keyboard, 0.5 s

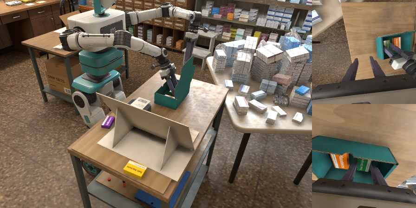R 151 785 1248, 41 89 -20, 44 0 90, 49. L 231 639 1432, -10 98 -19, -45 -21 -87, 45. Base. Camera 811, 2 58 82, 100 -3 0

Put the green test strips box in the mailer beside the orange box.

R> z15
